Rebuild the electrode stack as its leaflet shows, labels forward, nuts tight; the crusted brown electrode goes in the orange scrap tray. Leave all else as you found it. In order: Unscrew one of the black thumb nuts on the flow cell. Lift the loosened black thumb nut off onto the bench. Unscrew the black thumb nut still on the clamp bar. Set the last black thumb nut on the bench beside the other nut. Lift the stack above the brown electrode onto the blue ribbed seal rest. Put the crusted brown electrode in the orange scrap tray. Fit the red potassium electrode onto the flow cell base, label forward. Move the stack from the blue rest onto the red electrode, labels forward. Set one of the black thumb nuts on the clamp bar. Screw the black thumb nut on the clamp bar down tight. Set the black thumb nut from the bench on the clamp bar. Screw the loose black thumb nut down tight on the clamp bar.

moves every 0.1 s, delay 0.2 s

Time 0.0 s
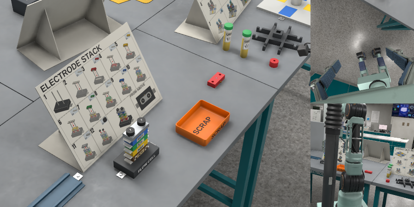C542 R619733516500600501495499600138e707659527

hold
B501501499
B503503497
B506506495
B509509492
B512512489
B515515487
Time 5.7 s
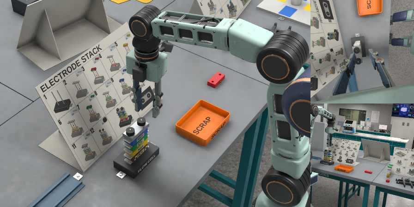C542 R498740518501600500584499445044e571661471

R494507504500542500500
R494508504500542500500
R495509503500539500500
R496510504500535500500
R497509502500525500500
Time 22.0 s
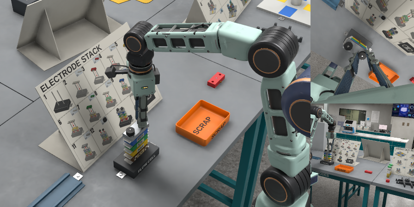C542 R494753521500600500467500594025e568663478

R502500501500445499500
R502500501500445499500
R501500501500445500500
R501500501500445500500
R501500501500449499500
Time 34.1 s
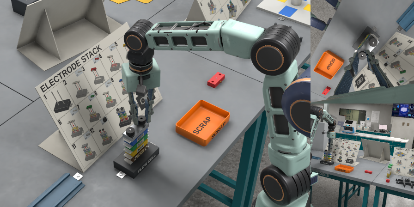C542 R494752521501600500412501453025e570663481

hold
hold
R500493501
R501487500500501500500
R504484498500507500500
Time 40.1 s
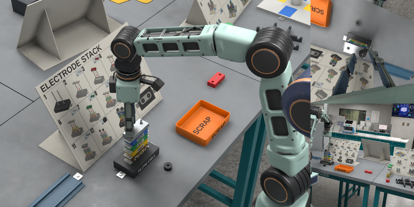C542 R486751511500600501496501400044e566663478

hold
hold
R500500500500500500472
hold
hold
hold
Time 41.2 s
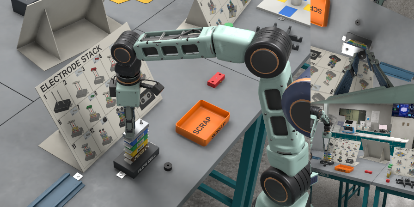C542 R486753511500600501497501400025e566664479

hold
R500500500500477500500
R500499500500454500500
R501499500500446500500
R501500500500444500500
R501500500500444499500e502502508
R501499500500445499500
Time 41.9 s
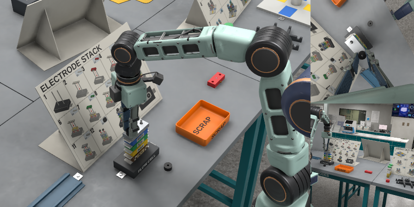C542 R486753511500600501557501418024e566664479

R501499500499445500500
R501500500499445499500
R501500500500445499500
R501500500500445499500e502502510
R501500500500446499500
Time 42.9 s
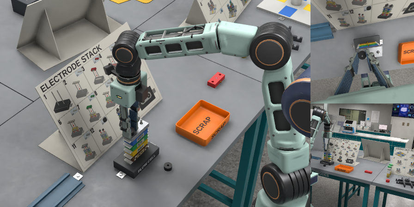C542 R486753511500600500533500594024e569665488

R501500500500445499500
R501500500500445499500
R501500500500444499500e503507518
R501500500500445499500
R501500500500446499500
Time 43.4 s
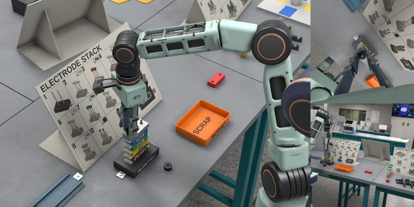C542 R486753511500600501443500582024e571667494

R501500500499445499500e504512523
R501500500499445499500
R501500499499445499500
R501500499499445499500e501517526
R501500499499449499500
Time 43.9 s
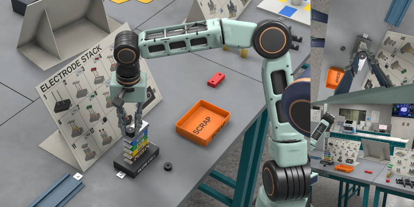C542 R486753511500600501400500493024e573672505

R501500500499469499500
R501500500499489499500
hold
R501500499500500500500
hold
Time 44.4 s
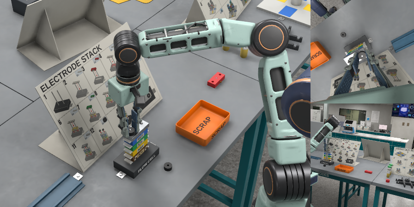C542 R486753511500600500421500438024e573679514

hold
R501500500500503499510
R501500500500508500500
R500500500500526500500
R500500500500545500500
R499500499500553500500
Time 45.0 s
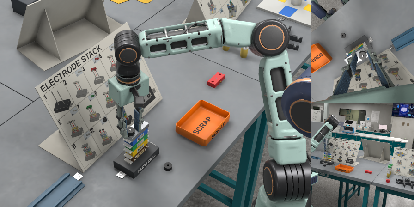C542 R486753511500600500416500446034e573678513

R500500499501555500500e498486478
R499499500501555500500
R500500501500556500500
R500500500500555501500
R500499500501554501500
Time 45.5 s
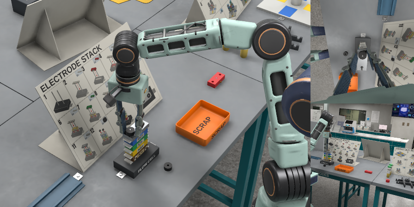C542 R486753511501600500415501553034e571670499

R500499500501554500500e497495485
R500500500500555500500
R500500500500555500500
R500499499500555500500
R499500500500555500500
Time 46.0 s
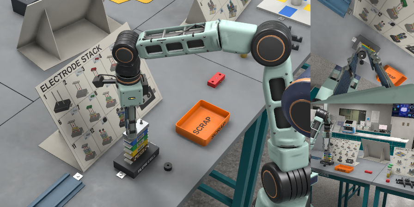C542 R486753511500600500492500600034e570667492

R500500501500554500500
R500500500501555500500
R500500500501556500500e499498493
R500500500500555501500
R500500501500554501500
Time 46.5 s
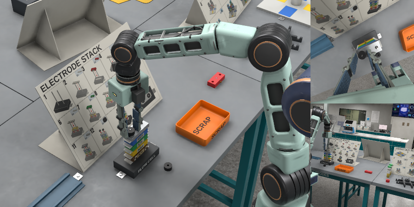C542 R486753511501600501582499557034e568665485

R500500500500555500500
R500500499500555500500
R500500500500554500500
R500500500500555500500
R500500500500555500500
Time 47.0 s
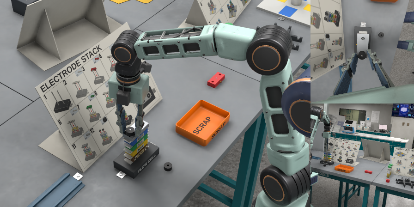C542 R486753511500600500591500458034e567664482

R500500500501555500500
R500500500501555500500e499499498
R500500500500551500482
R500500501500534500500
R500500500500511500500
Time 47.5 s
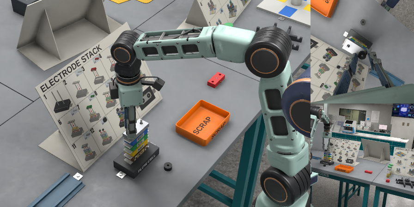C542 R486753511500600501510501401034e566664479

R500500500500481500500
R500500500500457500500
R500500500500447500500
R500500500500445500500
R500500500500444500500
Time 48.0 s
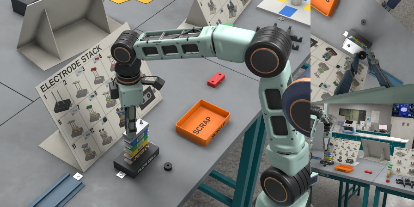C542 R486753511500600500532500405025e566664479

R500500500500445500500e503502508
R500500500500445500500
R500500500500444500500
R500500500500445499500
R500500500500445499500
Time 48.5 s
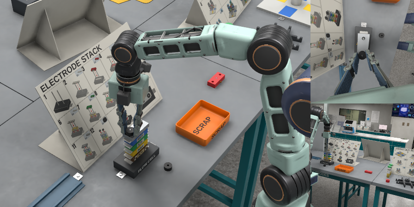C542 R486753511500600501598500480025e567664482

R501500500500444499500
R501500500500445499500e503502511
R501500500500446499500
R501500500500445499500
R501500500500445499500
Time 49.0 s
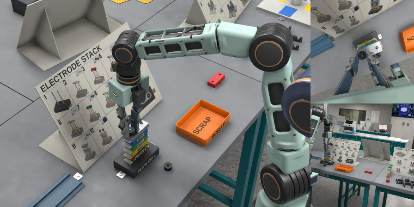C542 R486753511500600501567500575025e569665485

R501500500500445499500
R501500500500445499500e502506516
R501500500500445499500
R501500500500445499500
R501500500500445499500
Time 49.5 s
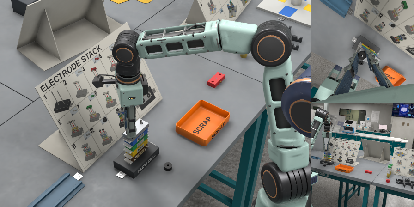C542 R486753511500600500469500595025e570666492

R501500500500445499500e503509520
R501500500499446499500
R501500500499445499500
R501500500499445499500
R501500500499445499500e502515526
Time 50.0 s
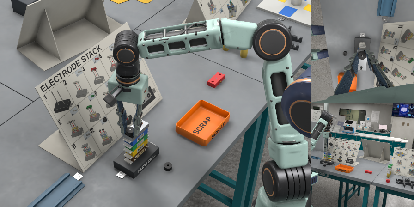C542 R486753511500600501402500521025e572671501

R501500500499449499500
R501500500499467499500
hold
hold
hold
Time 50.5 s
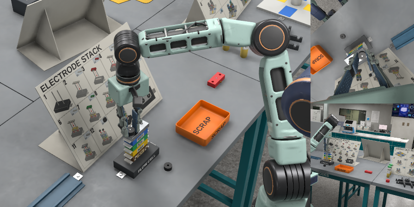C542 R486753511500600500417500444025e573677512

R501500500500502500510
R501500500500508500509
R500500500500527500500
R499500499500545500500
R499500499501554500500e497487478
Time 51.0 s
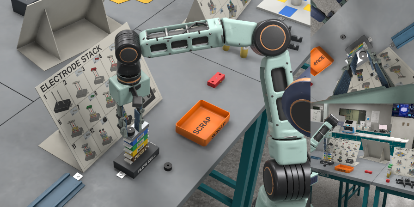C542 R486753511500600500412500452034e574677512

R500500500500555500500
R500500500500555500500
R500499500500555500500
R500499500500555500500
R499500501501554500500
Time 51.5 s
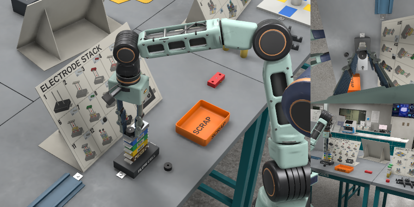C542 R486753511501600500413500549034e572670500

R499500500501555500500e497495486
R500500500500556500500
R501500500500555500500
R500499500501555500500
R500499500501555500500
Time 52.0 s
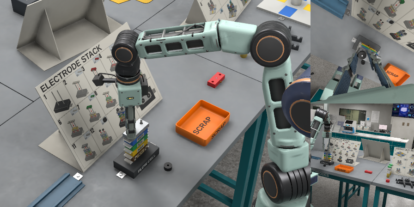C542 R486753511501600500499500600034e570667491

R500500500500555501500
R500500500500554501500
R500500500500555500500e498499495
R499500500500555500500
R500500501500556500500
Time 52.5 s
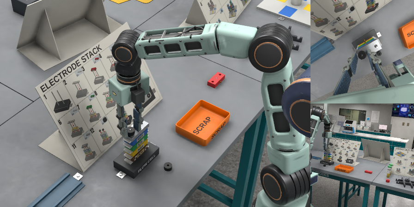C542 R486753511500600500585500552034e568665484

R500500500500556500500
R500500500501555500500
R500500500501555500500
R500500499500555500500
R500500500500555500500
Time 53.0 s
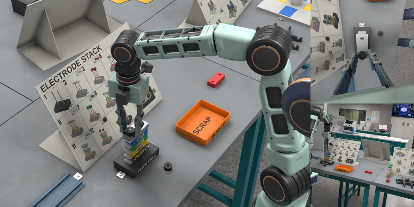C542 R486753511501600501582500443034e566664480

R500500501500552500482
R500500500500534500500e501499500
R500500500500511500500
R500500500500481500500
R500500500500457500500
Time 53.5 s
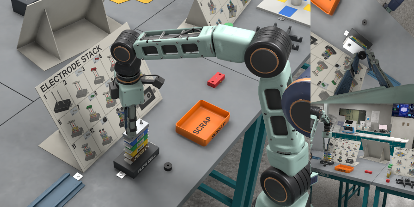C542 R486753511501600500525500403025e566664479

R500500500500447500500
R500500500500445500500
R500500500500445500500
R500500500500445500500e504502507
R500500500500445500500
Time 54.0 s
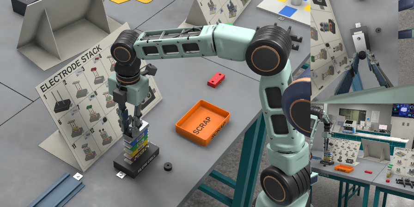C542 R486753511501600501589500454024e566664481

R500500500500445500500
R501500500500445500500
R501500500500445499500
R501500500500445499500e502502511
R501500500500444499500
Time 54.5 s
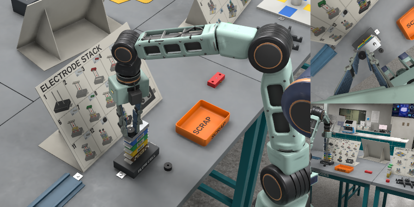C542 R486753511500600501585500553024e568665484

R501500500500444499500
R501500500500445499500
R501500500500445499500e503505514
R501500500500446499500
R501500500500445499500
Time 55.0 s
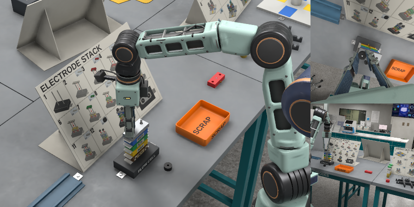C542 R486753511500600501496499600024e570666489

R501500500500444499500
R501500500500445499500e503508520
R501500500499446499500
R501500500499445499500
R501500500499445499500
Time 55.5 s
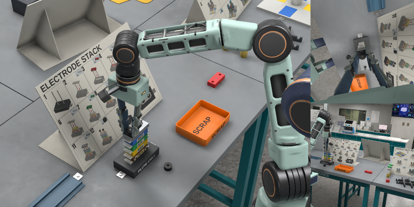C542 R486753511500600501412500547024e572669497

R501500500499445499500
R501500500500449499500e501516525
R501500500500469499500
hold
hold
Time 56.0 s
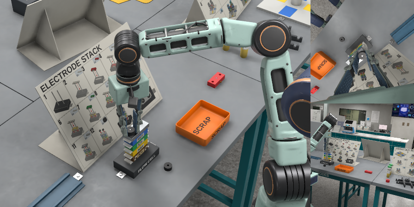C542 R486753511500600501412500453024e573675509

hold
R501500500500502500510
R501500500500508500500
R500500500500527500500
R500500500500545500500
R501500500500554500500
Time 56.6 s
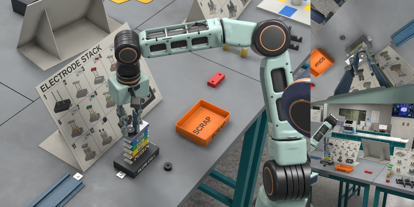C542 R486753511500600501411500454024e574676510

R500500500500556500500
R499500500500556500500
R499500500500555500500e496492482
R500499500501556500500
R500499500501555500500
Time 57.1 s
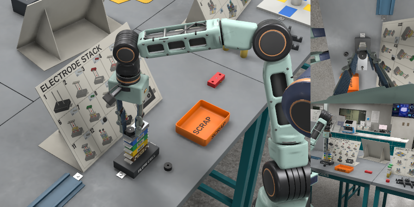C542 R486753511501600500411500546034e572669499

R500500500500555501500
R500500500500555501500
R500500500500555500500e497497491
R500500500500555500500
R500500501500555500500
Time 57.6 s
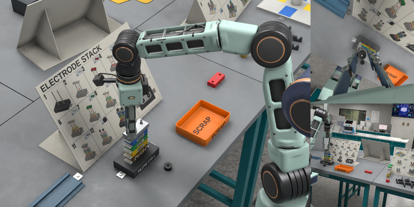C542 R486753511500600500495500600034e570666489

R500499499500555500500
R500499500501555500500
R500500500500555500500
R500500500500555500500
R500500500500555500500e499499496
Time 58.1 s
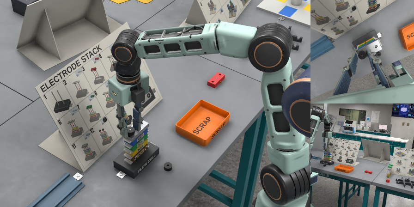C542 R486753511500600501584499555034e568664484

R500500500500555500500
R500500501500555500500
R499500500501555500500
R500500499501555500500
R500500500500555500500
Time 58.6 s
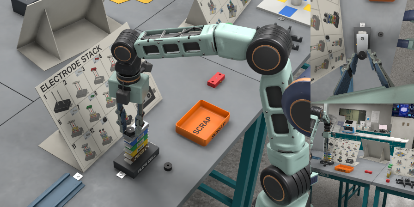C542 R486753511501600500589499455034e567664481

R500500500500551500482
R500500500500534500500
R500500500500511500500
R500500500500481500500
R500500500500457500500e503501506
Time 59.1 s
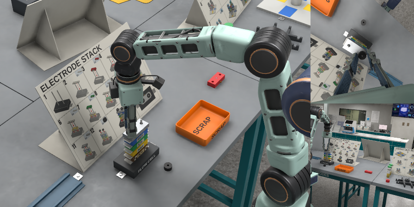C542 R486753511501600500519500402026e565664479

R500500500500446500500
R500500500500445500500
R500500500500445500500
R500500500500445500500
R500500500500445500500
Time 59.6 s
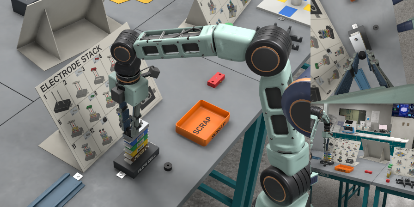C542 R486753511501600500580500439024e566664481

R500500500500445500500e504501508
R500500500499445500500
R501500500499445500500
R501500500500445500500
R501500500500444500500
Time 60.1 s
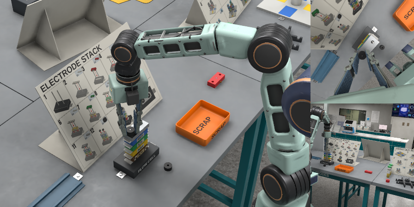C542 R486753511500600500593500538024e568664484

R501500500500445499500e503503511
R501500500500445499500
R501500500500446499500
R501500500500445499500
R501500500500445499500e503505516
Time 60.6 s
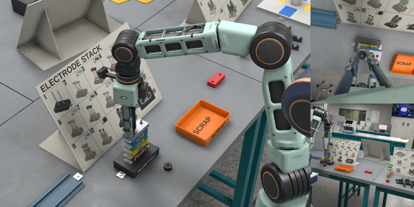C542 R486753511500600501513499599024e569666489

R501500500500445499500
R501500500499445500500
R501500500499445499500
R501500500500445499500e503511522
R501500500499445499500
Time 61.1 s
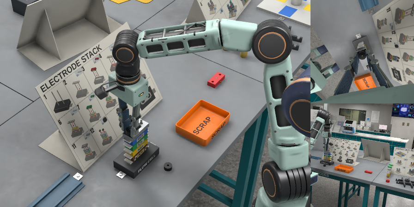C542 R486753511500600501421499562024e571668496

R501500500499445499500
R501500500499448499500
R501500500499468500500
hold
R500500500500499499500
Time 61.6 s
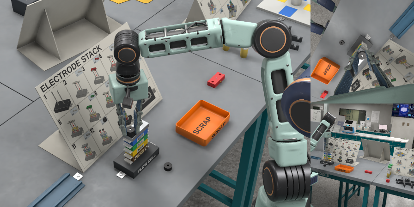C542 R486752511500600501406500465024e573674508

hold
hold
R501500500500502500510
R501500500500507500500
R500500500500526500500
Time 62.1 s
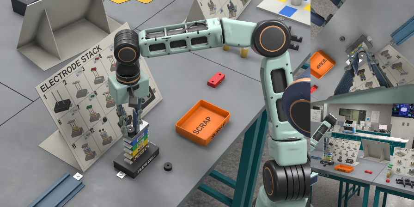C542 R486752511500600500410500456024e573675509

R499500500500545500500
R499500499501553500500e496489480
R500500500501555500500
R500500500500555500500
R500499500500555500500
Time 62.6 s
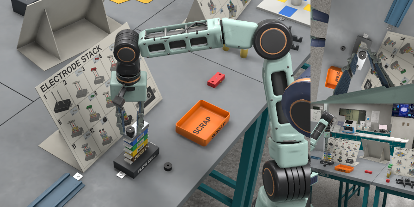C542 R486753511500600501401500513034e572671502

R499499500500555500500
R500500500500555500500
R500500500501556500500e498496488
R500500500501556500500
R500500500500555501500
